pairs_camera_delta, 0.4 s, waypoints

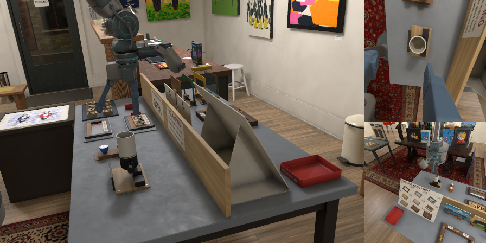R -148 -34 965, 7 93 35, 99 -11 10, 90. Base. Camera 559, -7 -93 -36

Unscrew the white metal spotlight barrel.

position x=+1 y=+38 z=+42 rotation rx=+2.7 ry=+30.0 rz=+11.3
